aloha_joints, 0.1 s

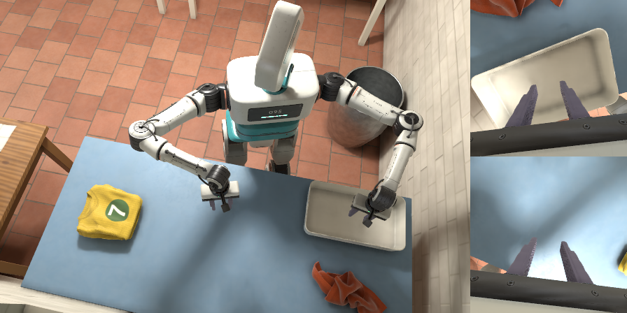R joints 116 52 -103 111 104 -89 57, 437 -234 257, 8 0 -100, 0 -100 0, 50. L joints 100 49 -100 86 -83 89 5, 518 306 178, -1 0 -100, -50 -86 0, 49. Torso joints 387. Base. Camera 803 -234 1536, -40 5 -91, 11 99 1
[1.739, 0.862, -1.742, 1.493, -1.454, 1.545, 0.094, 0.38, 2.027, 0.916, -1.795, 1.935, 1.807, -1.558, 0.993, 0.39, 0.387, 0.000, 0.000, 0.000]

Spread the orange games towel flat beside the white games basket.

[1.739, 0.866, -1.742, 1.497, -1.456, 1.542, 0.094, 0.38, 2.027, 0.914, -1.795, 1.935, 1.807, -1.560, 0.994, 0.39, 0.387, 0.010, 0.000, -0.099]
